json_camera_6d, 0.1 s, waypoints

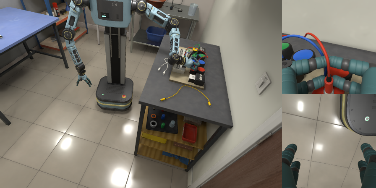R -596 -102 1644, -9 69 72, 99 9 4, 112, tips 19 -66 131, 19 66 131, -19 66 131, -19 -66 131. L 446 -228 1206, 94 11 31, 14 73 -67, 0, tips 19 5 106, 19 -5 106, -19 -11 107, -19 11 107. Base. Camera 1612, 9 -69 -72
{"right": {"position": [-0.596, -0.102, 1.644], "rotation": [0.042, -0.718, 0.695, 0.995, 0.095, 0.038], "gripper": 0.112, "thumb": [0.019, -0.066, 0.131], "index": [0.019, 0.066, 0.131], "middle": [-0.019, 0.066, 0.131], "ring": [-0.019, -0.066, 0.131]}, "left": {"position": [0.446, -0.228, 1.206], "rotation": [0.301, -0.680, -0.669, 0.141, 0.725, -0.674], "gripper": 0.000, "thumb": [0.019, 0.005, 0.106], "index": [0.019, -0.005, 0.106], "middle": [-0.019, -0.011, 0.107], "ring": [-0.019, 0.011, 0.107]}, "base": [0.000, 0.000, 0.000]}

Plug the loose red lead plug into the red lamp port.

{"right": {"position": [-0.596, -0.102, 1.644], "rotation": [0.042, -0.718, 0.695, 0.995, 0.095, 0.038], "gripper": 0.112, "thumb": [0.019, -0.066, 0.131], "index": [0.019, 0.066, 0.131], "middle": [-0.019, 0.066, 0.131], "ring": [-0.019, -0.066, 0.131]}, "left": {"position": [0.445, -0.223, 1.211], "rotation": [0.293, -0.687, -0.665, 0.141, 0.719, -0.681], "gripper": 0.000, "thumb": [0.019, -0.003, 0.099], "index": [0.019, 0.010, 0.093], "middle": [-0.019, 0.006, 0.092], "ring": [-0.019, -0.006, 0.093]}, "base": [0.000, 0.000, 0.000]}
